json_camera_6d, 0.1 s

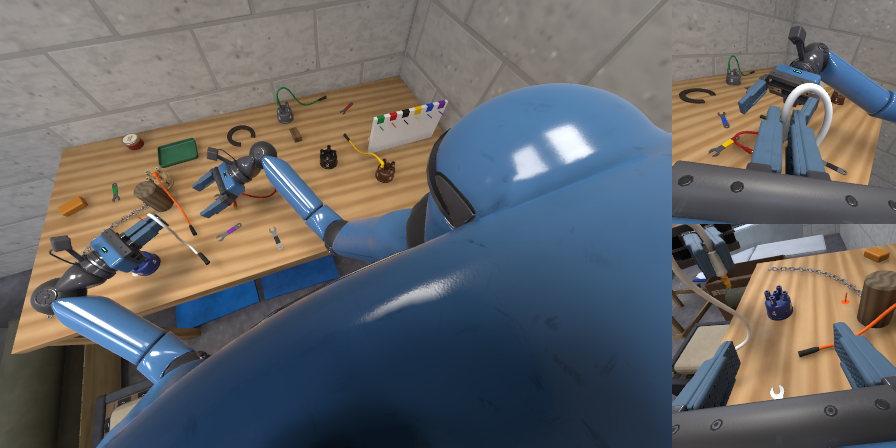R -388 -71 654, -83 55 11, -47 -79 39, 94. L -446 -6 557, 60 -70 38, 80 54 -26, 11. Base. Camera 721, 0 -44 -90
{"right": {"position": [-0.388, -0.071, 0.654], "rotation": [-0.301, -0.272, -0.914, -0.469, -0.792, 0.390], "gripper": 0.094}, "left": {"position": [-0.446, -0.006, 0.557], "rotation": [0.021, -0.466, -0.884, 0.801, 0.538, -0.264], "gripper": 0.011}, "base": [0.000, 0.000, 0.000]}

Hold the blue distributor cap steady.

{"right": {"position": [-0.388, -0.071, 0.653], "rotation": [-0.302, -0.272, -0.914, -0.467, -0.793, 0.390], "gripper": 0.094}, "left": {"position": [-0.446, -0.006, 0.557], "rotation": [0.020, -0.466, -0.885, 0.801, 0.537, -0.265], "gripper": 0.000}, "base": [0.024, 0.026, 0.099]}
